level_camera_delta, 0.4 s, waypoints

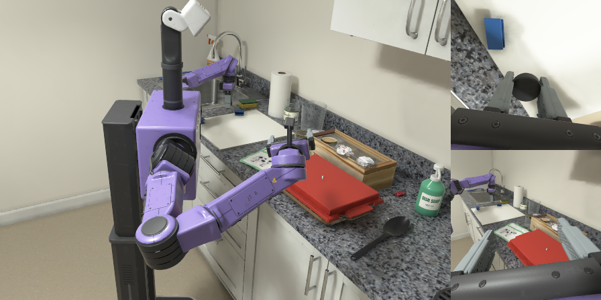R 198 481 1049, 17 7 98, 95 -29 -15, 94. L 37 732 1994, 0 100 0, -14 0 -99, 38. Base. Camera 823, 1 45 89, 100 -3 0

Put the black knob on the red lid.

R500500500 L563439365500458501463
